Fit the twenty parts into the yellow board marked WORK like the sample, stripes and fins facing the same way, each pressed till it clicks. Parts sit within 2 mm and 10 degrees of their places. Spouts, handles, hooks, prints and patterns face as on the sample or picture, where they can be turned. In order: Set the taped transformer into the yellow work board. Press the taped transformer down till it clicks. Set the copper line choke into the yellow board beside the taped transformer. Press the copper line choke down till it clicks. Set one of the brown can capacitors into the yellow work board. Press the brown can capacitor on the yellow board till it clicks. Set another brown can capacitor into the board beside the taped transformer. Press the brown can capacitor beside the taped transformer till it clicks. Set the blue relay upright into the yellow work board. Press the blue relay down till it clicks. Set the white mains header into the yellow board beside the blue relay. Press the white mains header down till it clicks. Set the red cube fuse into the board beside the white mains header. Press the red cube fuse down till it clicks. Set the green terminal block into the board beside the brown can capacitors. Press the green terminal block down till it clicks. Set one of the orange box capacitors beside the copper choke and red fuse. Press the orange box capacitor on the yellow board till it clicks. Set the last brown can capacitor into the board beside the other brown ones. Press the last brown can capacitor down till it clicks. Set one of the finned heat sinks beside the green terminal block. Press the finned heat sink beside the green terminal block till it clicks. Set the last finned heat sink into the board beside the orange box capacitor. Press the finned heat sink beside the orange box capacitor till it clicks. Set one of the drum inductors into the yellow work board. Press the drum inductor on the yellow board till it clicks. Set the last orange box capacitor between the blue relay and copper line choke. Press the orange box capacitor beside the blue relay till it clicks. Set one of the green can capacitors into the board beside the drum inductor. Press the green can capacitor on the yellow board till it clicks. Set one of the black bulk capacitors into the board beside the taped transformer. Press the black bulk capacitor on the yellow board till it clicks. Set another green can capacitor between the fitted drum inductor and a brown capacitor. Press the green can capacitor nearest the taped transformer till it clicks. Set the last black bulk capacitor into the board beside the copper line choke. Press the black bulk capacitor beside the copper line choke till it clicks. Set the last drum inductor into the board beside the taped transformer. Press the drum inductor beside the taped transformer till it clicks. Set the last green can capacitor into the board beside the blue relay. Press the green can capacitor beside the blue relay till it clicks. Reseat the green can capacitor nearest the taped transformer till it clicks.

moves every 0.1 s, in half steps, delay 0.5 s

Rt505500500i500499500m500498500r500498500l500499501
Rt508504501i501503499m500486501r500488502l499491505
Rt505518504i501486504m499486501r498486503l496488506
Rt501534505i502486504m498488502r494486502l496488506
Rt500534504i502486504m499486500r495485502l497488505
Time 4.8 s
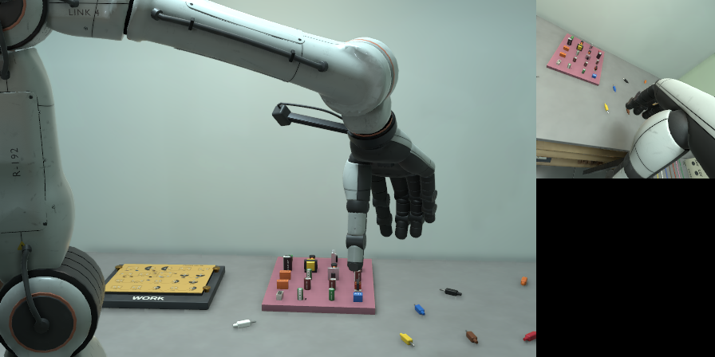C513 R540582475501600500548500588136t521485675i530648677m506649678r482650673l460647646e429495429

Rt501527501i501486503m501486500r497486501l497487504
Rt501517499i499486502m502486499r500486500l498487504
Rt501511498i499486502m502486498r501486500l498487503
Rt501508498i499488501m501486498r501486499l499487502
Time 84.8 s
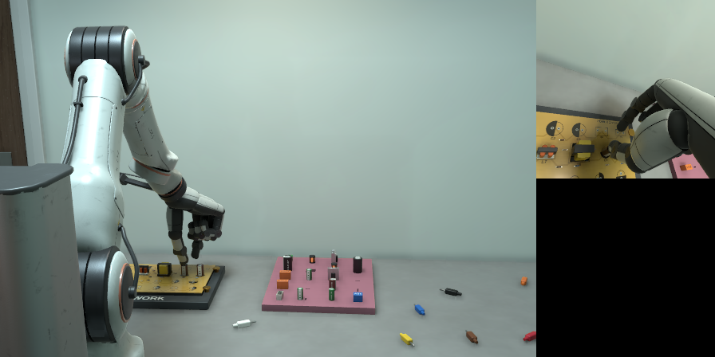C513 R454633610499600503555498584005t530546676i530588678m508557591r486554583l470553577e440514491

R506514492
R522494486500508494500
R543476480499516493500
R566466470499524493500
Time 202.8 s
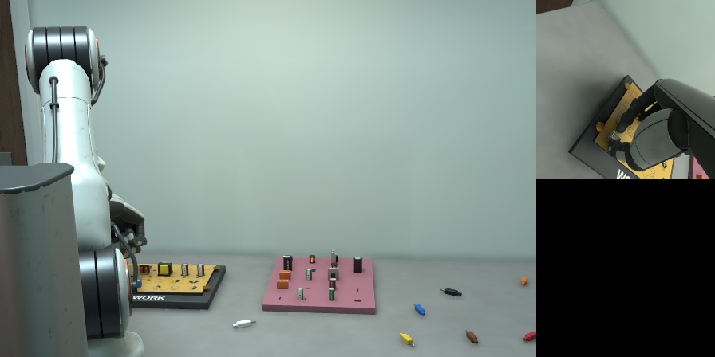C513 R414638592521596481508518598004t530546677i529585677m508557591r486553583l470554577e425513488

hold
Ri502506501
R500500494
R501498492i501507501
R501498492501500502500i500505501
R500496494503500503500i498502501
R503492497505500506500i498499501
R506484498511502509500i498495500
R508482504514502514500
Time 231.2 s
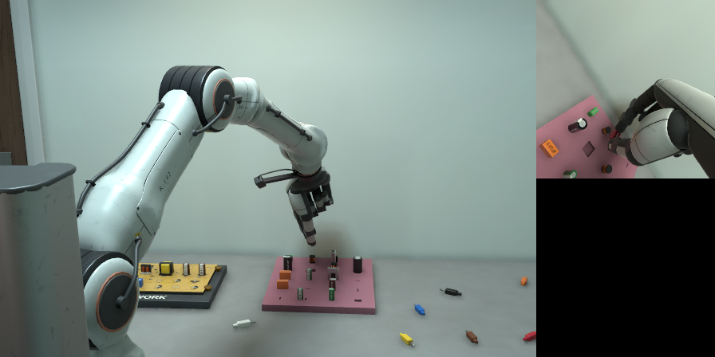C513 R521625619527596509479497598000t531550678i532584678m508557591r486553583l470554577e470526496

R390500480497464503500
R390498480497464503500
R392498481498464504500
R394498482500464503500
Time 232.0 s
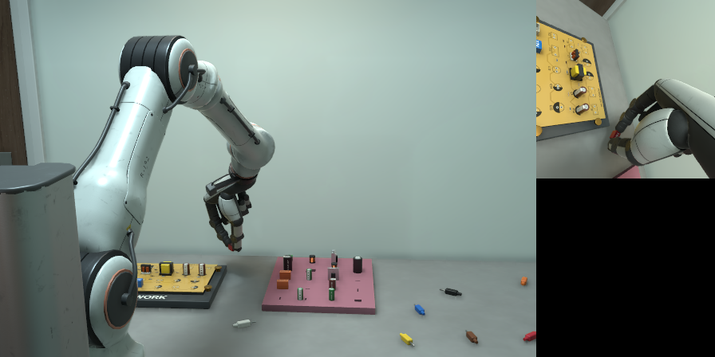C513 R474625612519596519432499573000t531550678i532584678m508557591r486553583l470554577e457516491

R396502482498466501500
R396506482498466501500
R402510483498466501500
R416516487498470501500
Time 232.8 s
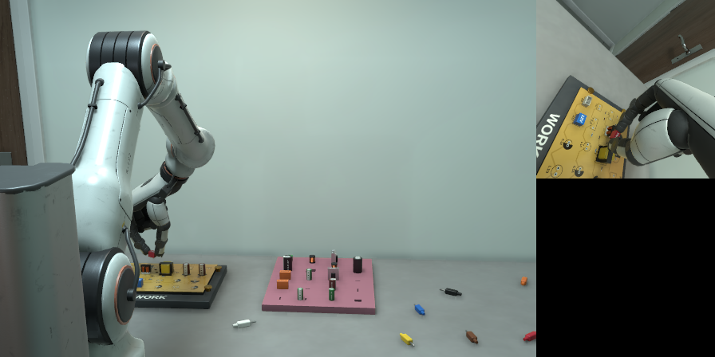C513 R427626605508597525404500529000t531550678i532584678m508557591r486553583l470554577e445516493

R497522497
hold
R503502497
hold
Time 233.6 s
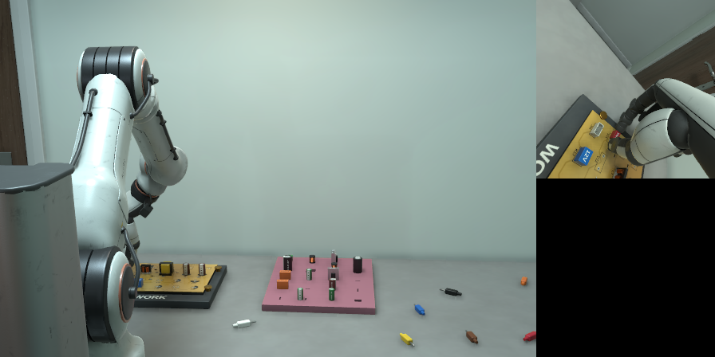C513 R412636603503597525401500513000t531550678i532584678m508557591r486553583l470554577e441521499

R503498497
hold
hold
R502498499
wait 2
R503500500498498501500
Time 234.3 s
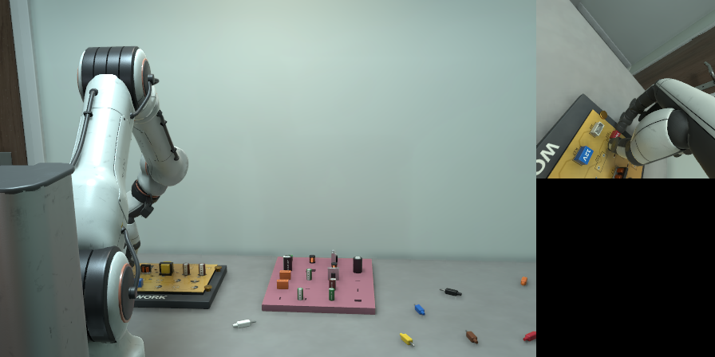C513 R413636603503597525401500513000t531550678i532584678m508557591r486553583l470554577e441521499

hold
R503502500
R502502499
R500504497
R500504497
hold
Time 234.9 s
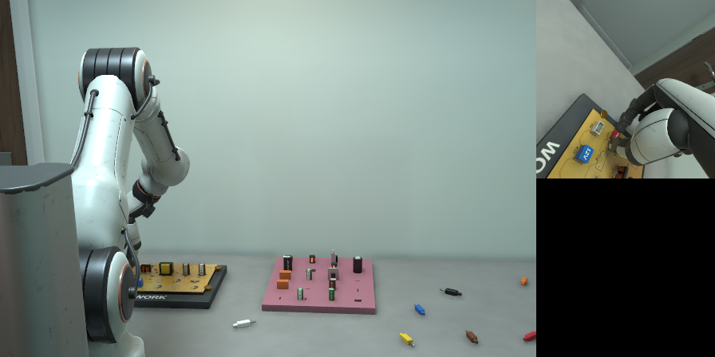C513 R413637603503597524401500512000t531550678i532584678m508557591r486553583l470554577e442522499

hold
hold
Rt504498499i500503500
Rt506498499i499503500
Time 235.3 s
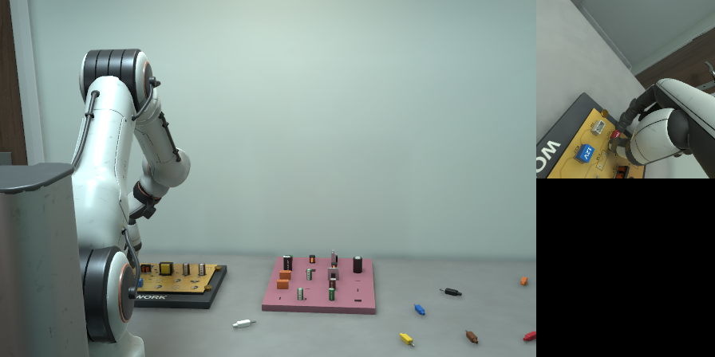C513 R413637603503597524401500512000t531550678i532584678m508557591r486553583l470554577e442522500

Rt507497499
Rt501496500i500503500
Rt495495500i500503500
Rt493495500i499502500
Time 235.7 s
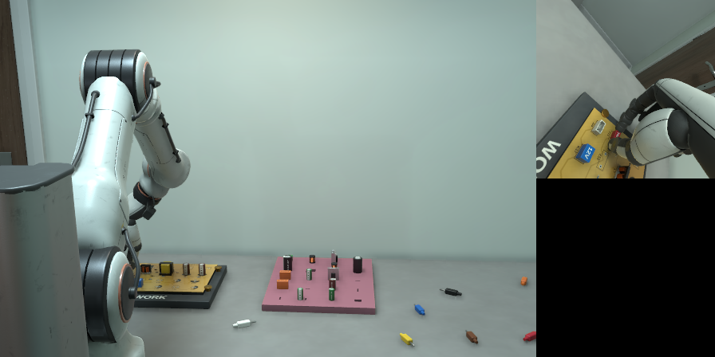C513 R413637604503597524401500512000t532549678i532585678m508557591r486553583l470554577e442522500

Rt494497500i499501500
hold
hold
R502494499
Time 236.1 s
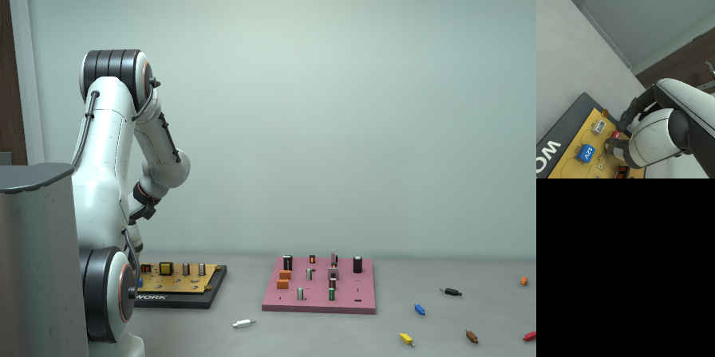C513 R413637603503597524401500512007t536545677i531589678m508557591r486553583l470554577e442522500

R502488499497500500500
R500482500491500502500
R497480503488500505500
R491486505483500504500
R482490507478500505500
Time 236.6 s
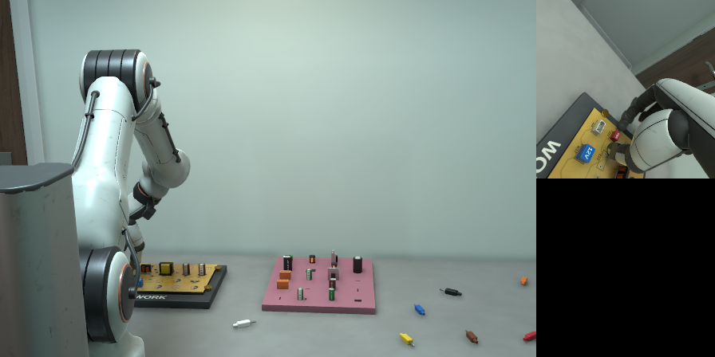C513 R413637603503597524401500512010t530542677i530590678m508557591r486553583l470554577e442522500

R477498506475500505500
R478502505478500505500
R486504502
R494506500497500503500
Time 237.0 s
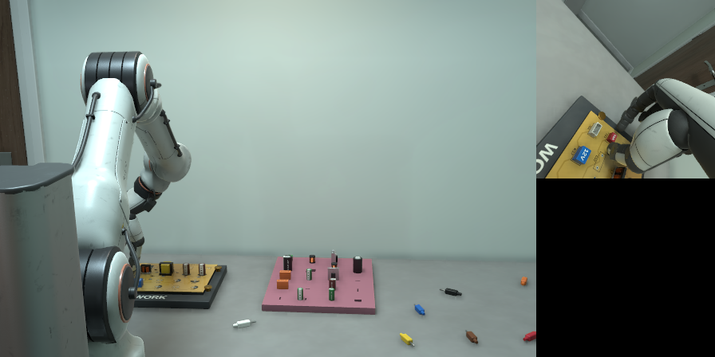C513 R412634604501598517401499512010t530542677i530590678m508557591r486553583l470554577e442525502

R500508497
R503514497
R503520497t499500500
R503528497t499499500
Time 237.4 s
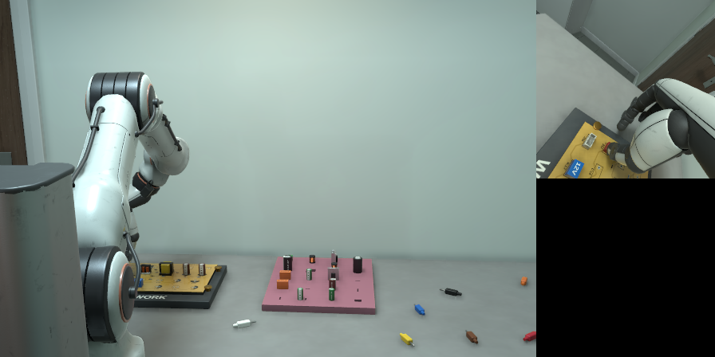C513 R407634605498600501401497512010t530542677i530590678m508557591r486553583l470554577e441534509

R502534496t498498500
R502540496t497496501
R500540494t498493503
R500540494500498503500t499490504
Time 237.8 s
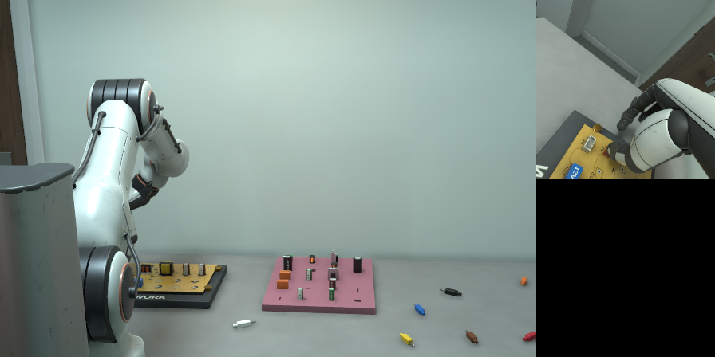C513 R407635605497600501401497512010t530543677i530590678m508557591r486553583l470554577e441535510

Rt501490504
Rt500487504
R500540494t500484504
R502528493t499482503
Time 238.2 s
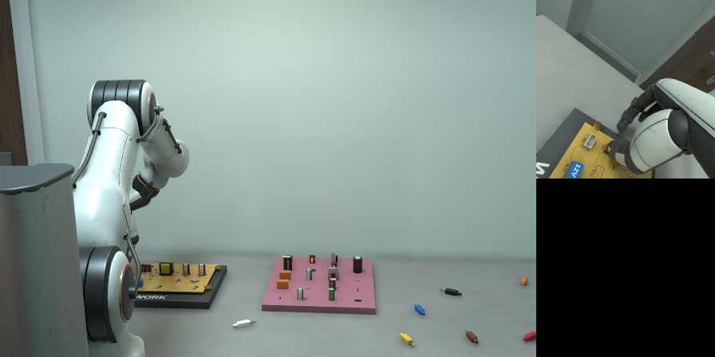C513 R408636605498600500401498513007t531545675i530590678m508557591r486553583l470554577e441535510

R506514495501500504500t499481502
R523494499504506505500t499482500
R544474505504514505500t500487499
R567458512505526503500t499506498
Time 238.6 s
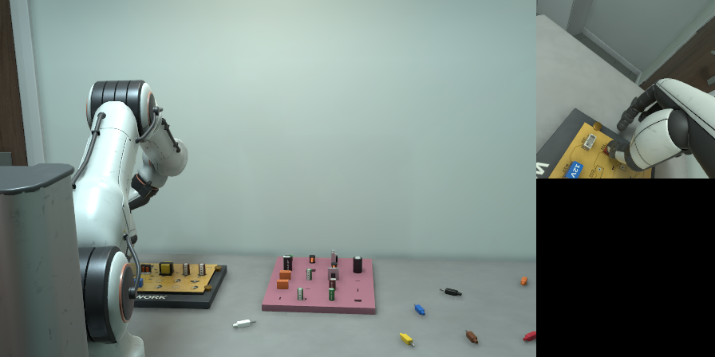C513 R408635605499600500401499512008t532544678i530590678m508557591r486553583l470554577e440535510

R587464516508538501500t499513499
R599478519509542498500t499513499
R605486522507544496500
R602490522507544496500
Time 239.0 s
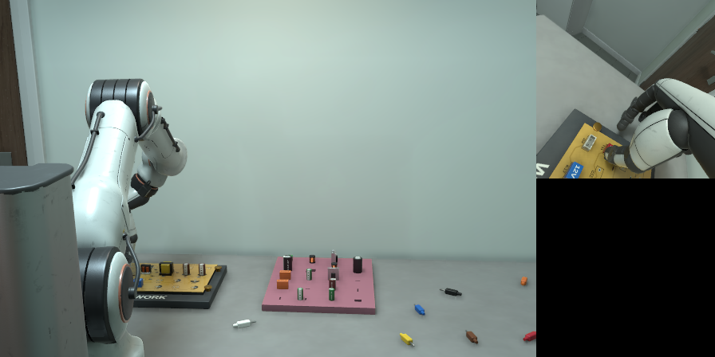C513 R410635605499600501401498516025t530527679i530590678m508557591r486553583l470554577e442532508

R602492522509544495500t500502500
R605494522508544494500
R603496523506544492500
R604496525506546492500
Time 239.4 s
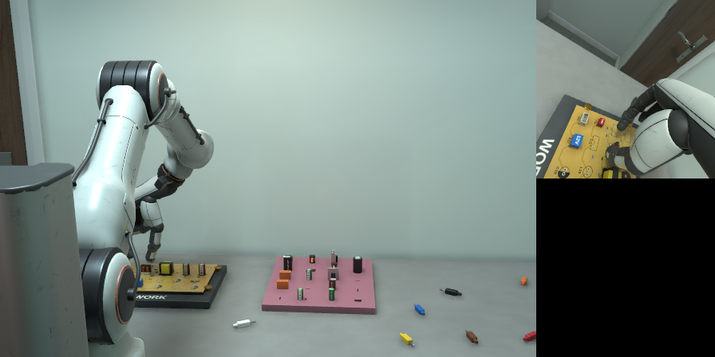C513 R429628610499600506409497542013t530539677i530590678m508557591r486553583l470554577e450525501

R601496525506544492500
R604494525507546489500
R603494526505546491500
R603494526504544489500
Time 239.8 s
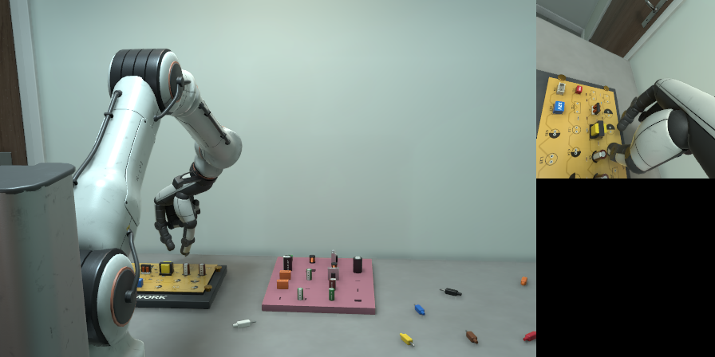C513 R452627615504599510429496570010t530542677i530590678m508557591r486553583l470554577e455522497

R603498526504544489500
R598500527504544489500
R594502525504542489500
R583508524503536487500
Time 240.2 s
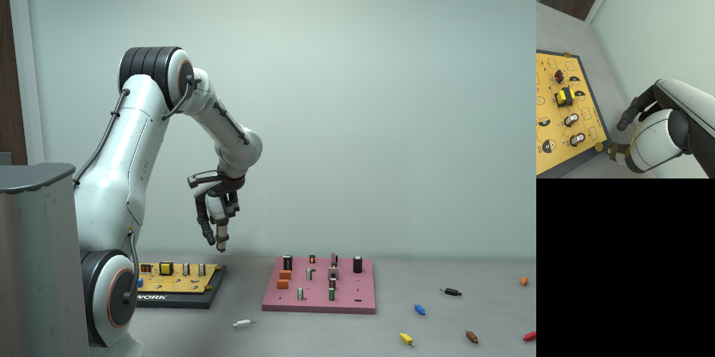C513 R475626621512599510457497590010t530542677i530590678m508557591r486553583l470554577e459522497

R569514520501530489500
R555520516501524492500
R540524511502518493500
R522522505500510494500
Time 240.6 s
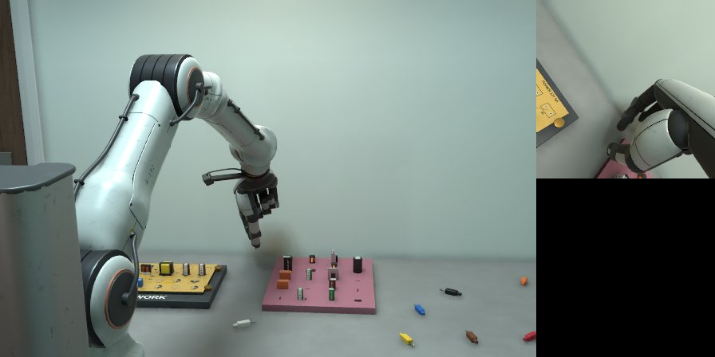C513 R498626626520598505488497599010t530542677i530590678m508557591r486553583l470554577e463527500

R510518502502504496500
hold
R499502498500500497500
hold
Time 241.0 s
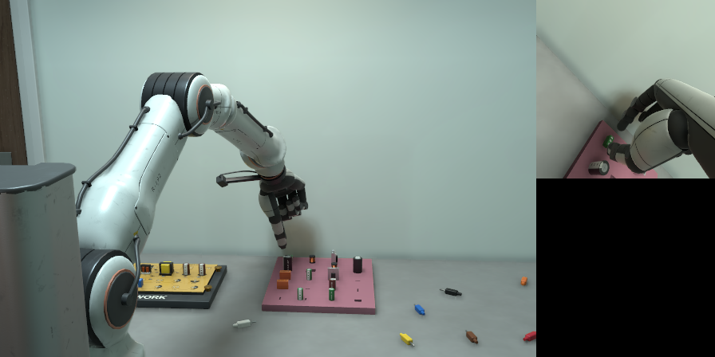C513 R512630630525597501509497600010t530542677i530590678m508557591r486553583l470554577e465534505

hold
hold
hold
hold
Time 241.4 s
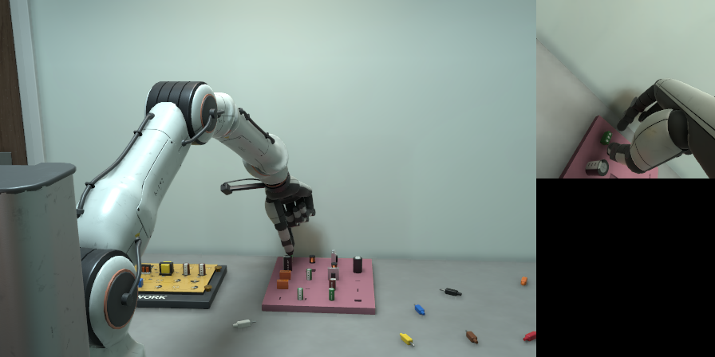C513 R515634631526596501513496599010t530542677i530590678m508557591r486553583l470554577e465535506

R497498497
hold
R499498498
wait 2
Rt500505500i500505500
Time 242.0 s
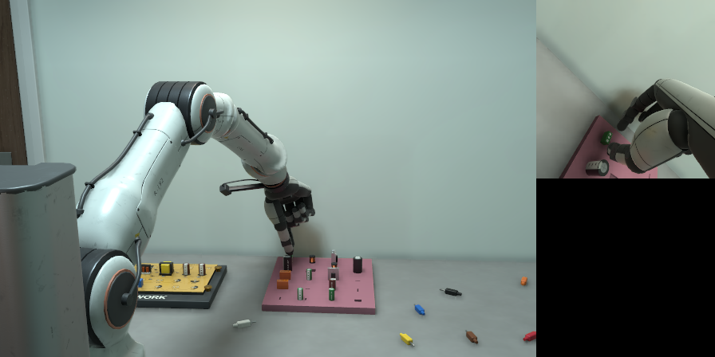C513 R515634631527596500513496599010t530542677i530590678m508557591r486553583l470554577e465535506

hold
hold
Rt500502500
hold
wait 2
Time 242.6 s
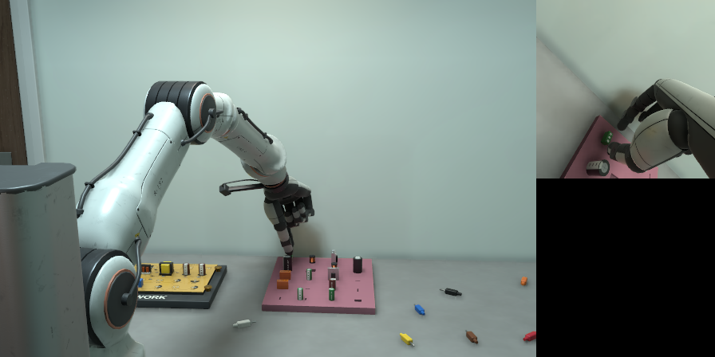C513 R514634631527596500513496599009t530545677i530593678m508557591r486553583l470554577e465535506

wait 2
R499510496
R498520494
R499526496
R500520500
R500516500
R500510500
R500506500
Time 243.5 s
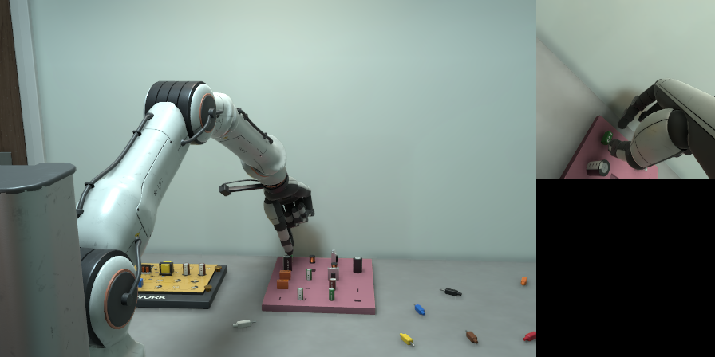C513 R514635630527596500513496599007t530547677i530595678m508557591r486553583l470554577e465536506

hold
Rt501500500
hold
hold
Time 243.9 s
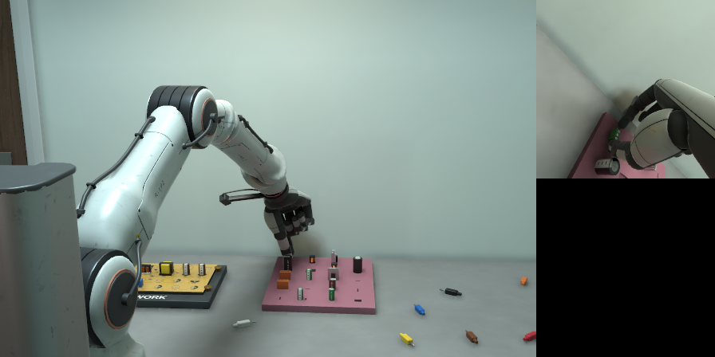C513 R514640630527596500513496599007t530547677i530595678m508557591r486553583l470554577e465538507

Rt501499500
hold
Rt501498500
hold
Rt501499500
Rt501500500
Rt501502500
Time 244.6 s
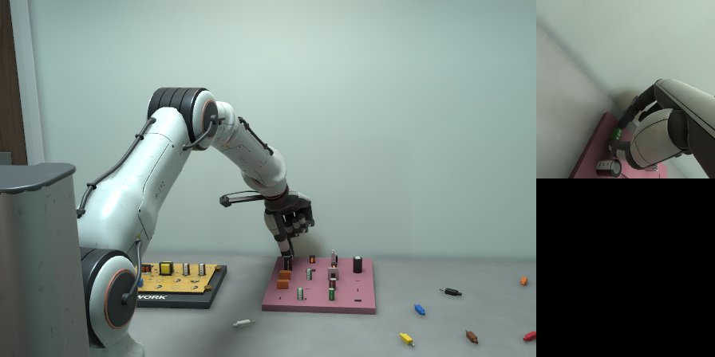C513 R514641631527596500513496599007t530547677i530595678m508557591r486553583l470554577e465538507

Rt501503499
Rt501504499
hold
hold
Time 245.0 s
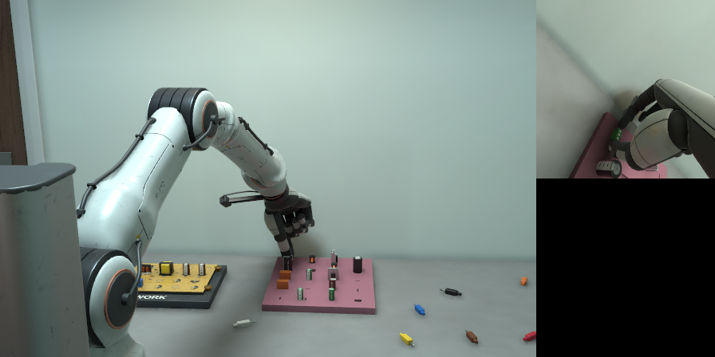C513 R514641631527596500513496599008t530547677i530595678m508557591r486553583l470554577e465538507

hold
Rt501502500
hold
Rt501501500
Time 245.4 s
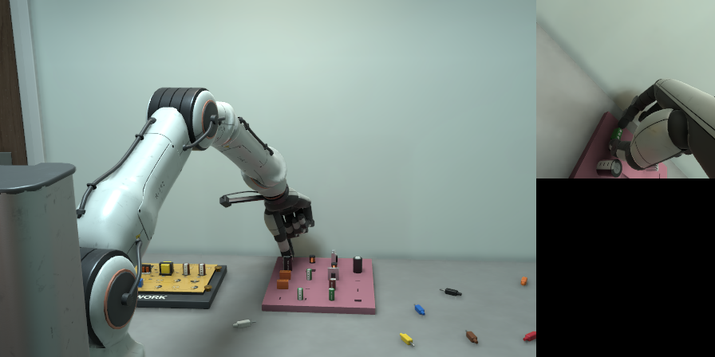C513 R514641631527596500513496599006t530549676i530595678m508557591r486553583l470554577e465538507

Rt501500500
Rt501499500
hold
Rt501499500
hold
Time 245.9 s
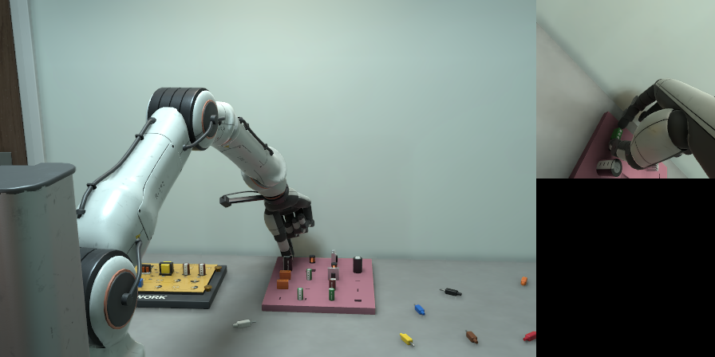C513 R514641631527596500513496599006t530548677i530595678m508557591r486553583l470554577e465538507

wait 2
Rt501500500
hold
Rt501501500
hold
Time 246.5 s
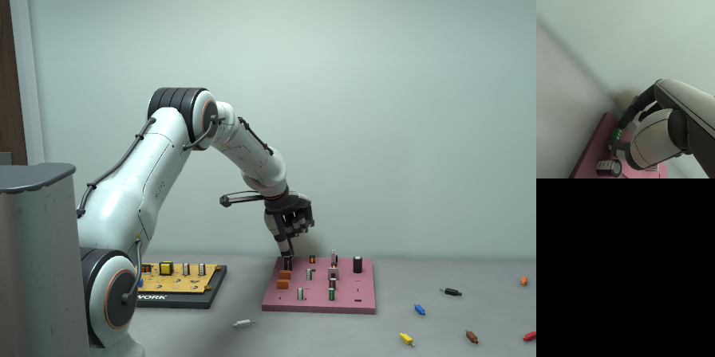C513 R514641631527596500513496599007t530548677i530595678m508557591r486553583l470554577e465538507

hold
Rt501501500
hold
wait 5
Rt501500500i501497500
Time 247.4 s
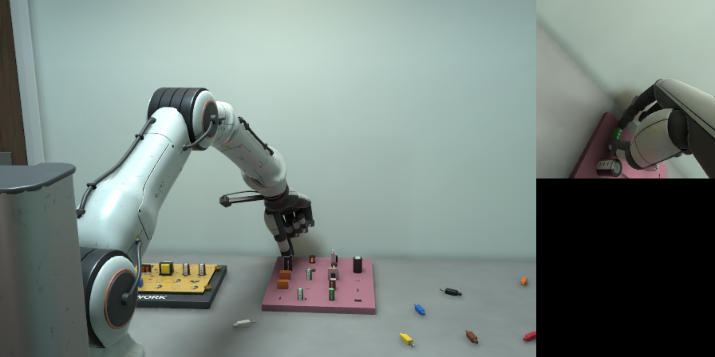C513 R514641631527596500513496599006t530548677i530595678m508557591r486553583l470554577e465538507

hold
hold
Ri500497500
Rt501499500
hold
Rt501499500i499497500
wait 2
Rt501503500i499496500
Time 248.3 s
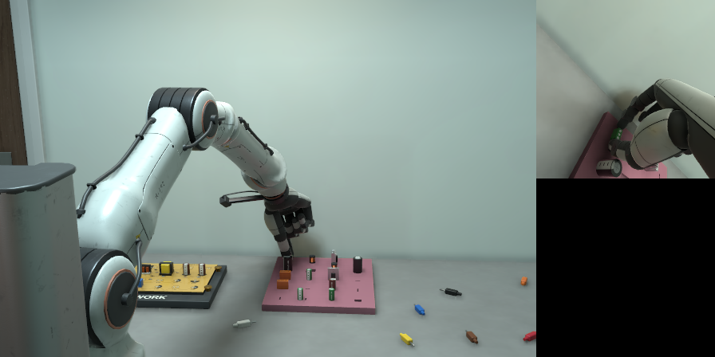C513 R514641631527596500513496599005t530548677i531591678m508557591r486553583l470554577e465538507

Rt502506500i500497500
Rt501505500
Rt502506500
Rt502509498
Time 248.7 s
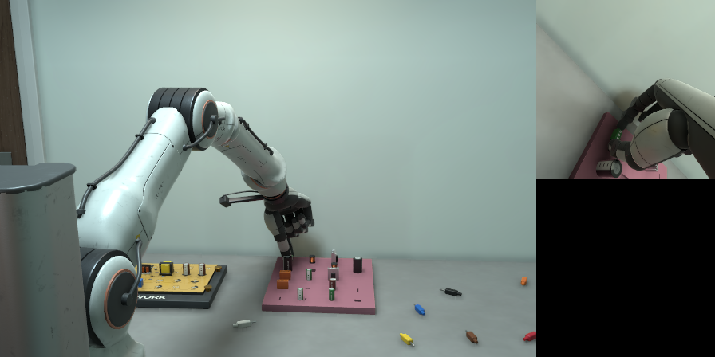C513 R514641631527596500513496599005t530547677i530590679m508557591r486553583l470554577e465538507

Rt502509498
Rt501507498
hold
Rt501505499
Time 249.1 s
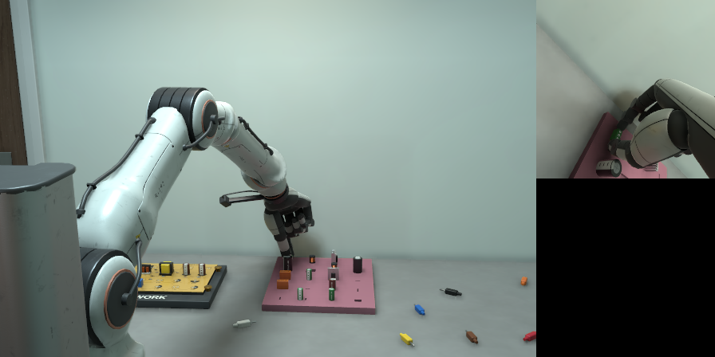C513 R514640631527596500513496599004t531548678i530590679m508557591r486553583l470554577e465538507

hold
Rt501504499
Rt501503499
hold
R502498499
R502492499
R499482498
R499472498t498504499
R499472498
R502484499t499504499
Rt501504499
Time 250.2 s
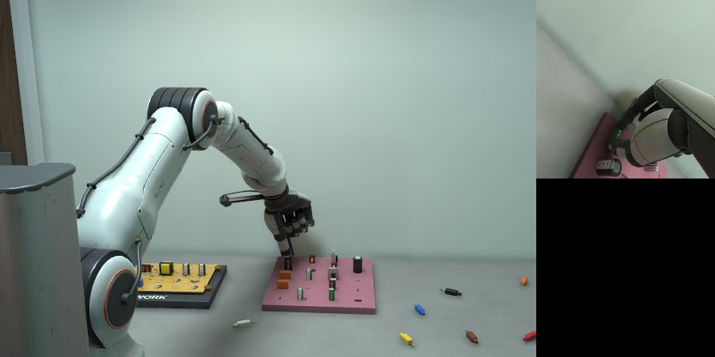C513 R514640631527596500513496599004t531549678i531591679m508557591r486553583l470554577e465538507

hold
hold
R499496498
hold
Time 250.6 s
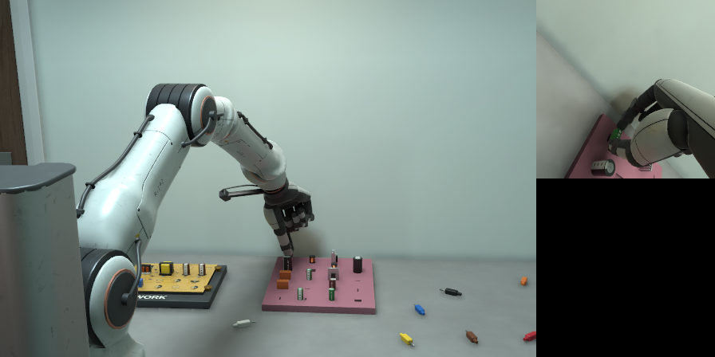C513 R514636631527596500513496599004t529549678i531591680m508557591r486553583l470554577e465536506

hold
hold
hold
R500484497
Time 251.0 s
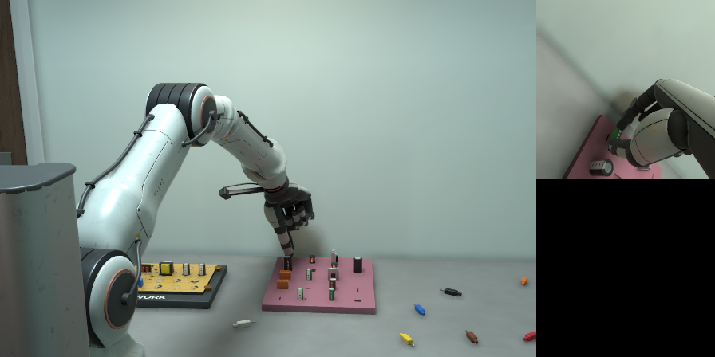C513 R514636631527596500513496599004t530549678i531591680m508557591r486553583l470554577e465536506

R497470497500498500500
R481458493500484500500
R463458487500468500500
R456466485501462502500
R456480485500460503500
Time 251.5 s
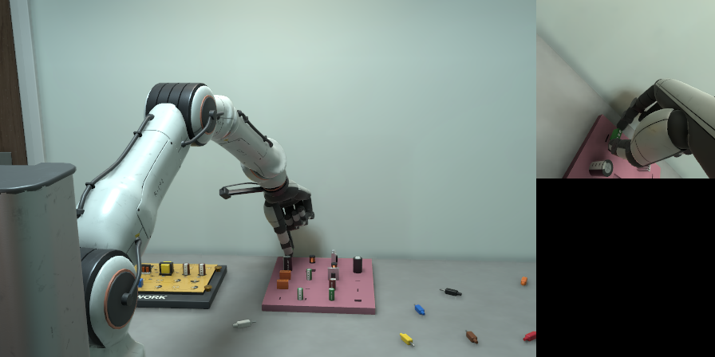C513 R514636631527596500513496599004t530549678i531591680m508557591r486553583l470554577e465536506

R456488485500460503500
R452490483500456503500
R447490484501452504500
R443494482501448504500
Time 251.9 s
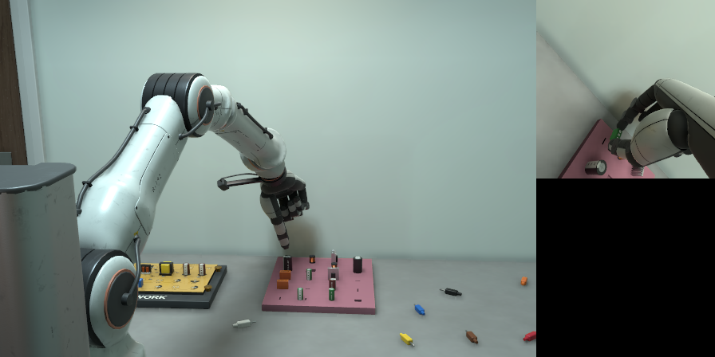C513 R509627629527596505497496600004t530549678i531591680m508557591r486553583l470554577e464529502

R439494480501442504500
R435496479500440506500
R434498480498438504500
R434502480498438504500
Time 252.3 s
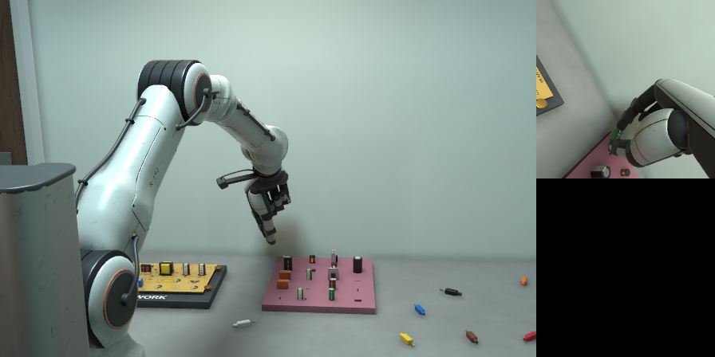C513 R499625626525596513466496594004t530549678i531591679m508557591r486553583l470554577e464526499

R432504478498438504500
R432508478498436504500
R434516480498438504500
R442528484495446504500
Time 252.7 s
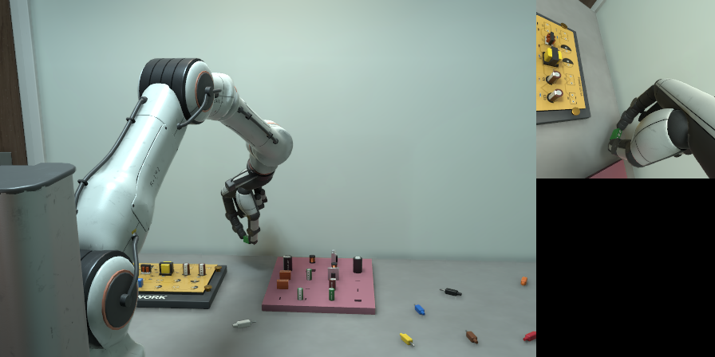C513 R485624623516596522430495571004t530549678i531591679m508557591r486553583l470554577e465527499

R461538488495464504500
R481542493497482503500
R493532495
R497522497
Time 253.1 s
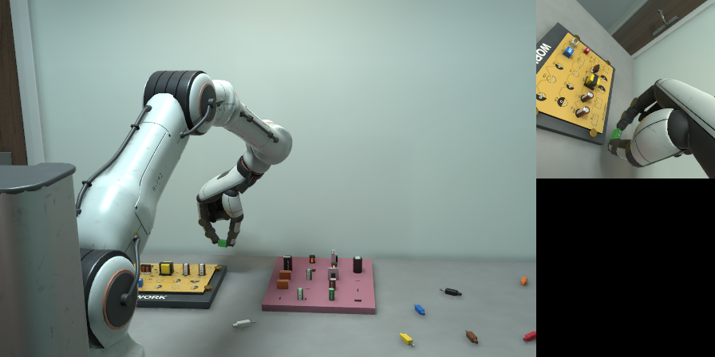C513 R470625619504596527405495531004t530549678i531591679m508557591r486553583l470554577e465535505

hold
R500502497
hold
hold
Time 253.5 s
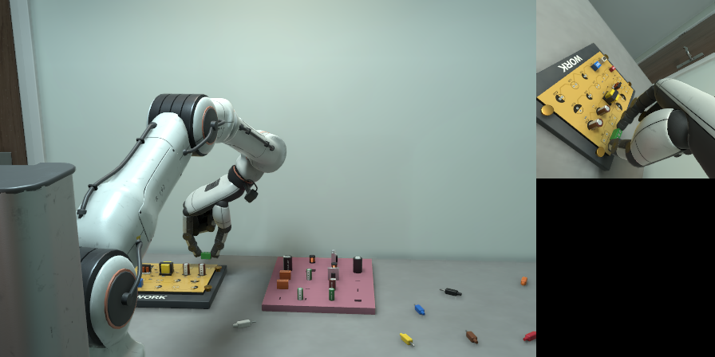C513 R462634618497597526400495508004t530549678i531591680m508557591r486553583l470554577e465543510

R500500497
R499502498502498499500
R499504498
R499504498
R500502497
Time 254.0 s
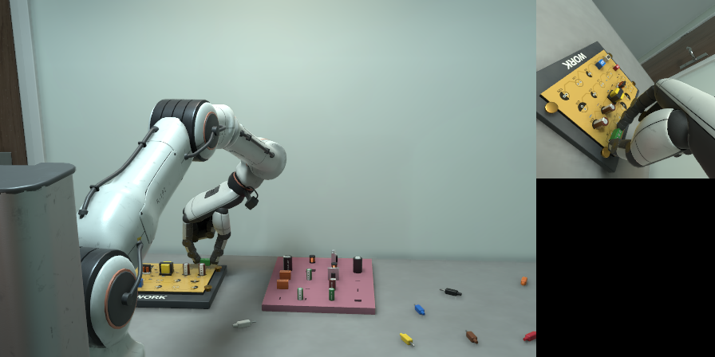C513 R462636617497597525401494508004t530549678i531591680m508557591r486553583l470554577e465543510

R500502497
Rt499504499
Rt500503499
Rt501504499
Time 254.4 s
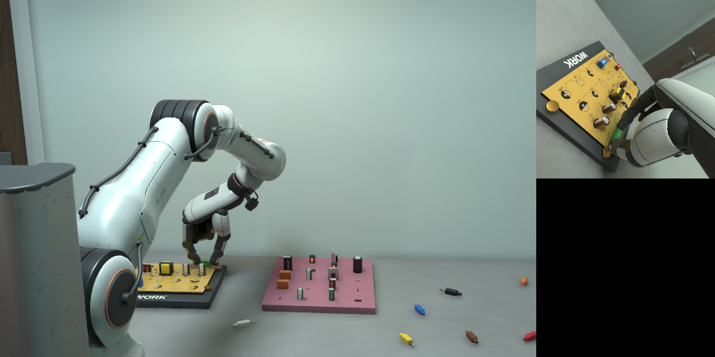C513 R462637618497597526400495507004t530549678i531591680m508557591r486553583l470554577e465544511

hold
Rt501505499
Rt502506499
R499504498
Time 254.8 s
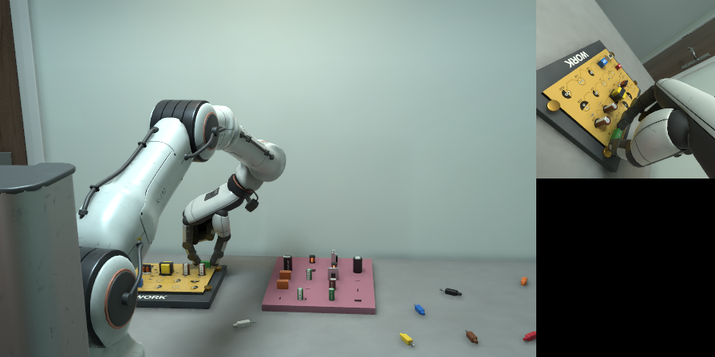C513 R462637617497597526400495507004t530549678i531591680m508557591r486553583l470554577e465544511

hold
hold
R500500497
R499496498
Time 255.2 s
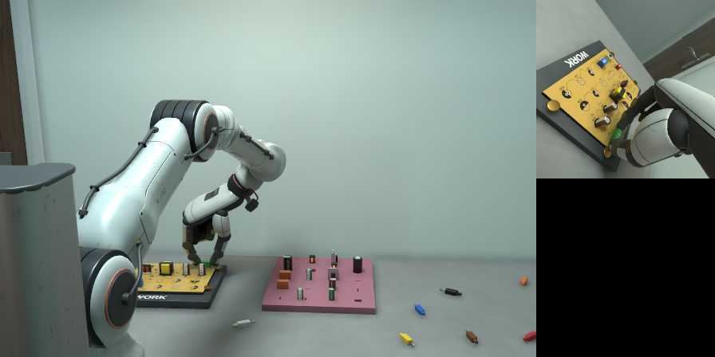C513 R462637617497597526400495507004t530549678i531591680m508557591r486553583l470554577e465544511

R499496498497498503500
R500496500
R500498500
R499500498498500501500
R499502498
